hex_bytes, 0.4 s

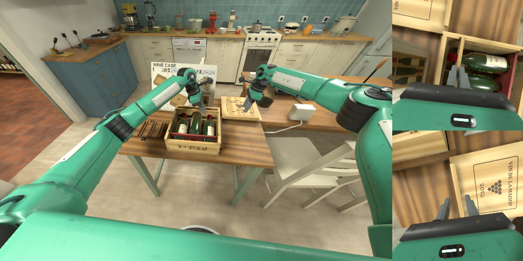R 284 457 617, -21 98 2, 12 1 99, 37. L 42 450 584, 41 91 -4, -11 1 -99, 7. Base. Head 7 46. Camera 565, 0 72 69, 100 0 0

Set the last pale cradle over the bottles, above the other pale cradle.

800800800800800800A9776A80593F800800800FF8800800800800800
